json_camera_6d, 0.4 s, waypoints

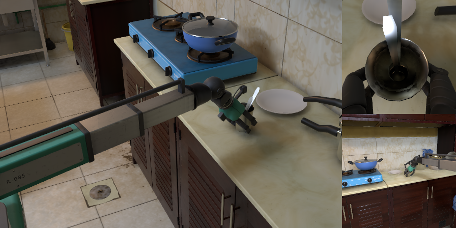R 265 32 1534, 51 48 71, 59 41 -70, 57, tips 18 -40 147, 18 33 147, -18 33 147, -18 -33 147. Camera 871, -4 -85 -53
{"arm": {"position": [0.265, 0.032, 1.534], "rotation": [0.624, -0.778, 0.072, 0.589, 0.408, -0.698], "gripper": 0.057, "thumb": [0.018, -0.040, 0.147], "index": [0.018, 0.033, 0.147], "middle": [-0.018, 0.033, 0.147], "ring": [-0.018, -0.033, 0.147]}}

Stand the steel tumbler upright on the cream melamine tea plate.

{"arm": {"position": [0.265, 0.032, 1.534], "rotation": [0.624, -0.778, 0.071, 0.589, 0.408, -0.698], "gripper": 0.039, "thumb": [0.018, -0.031, 0.146], "index": [0.018, 0.021, 0.144], "middle": [-0.018, 0.020, 0.144], "ring": [-0.018, -0.020, 0.144]}}
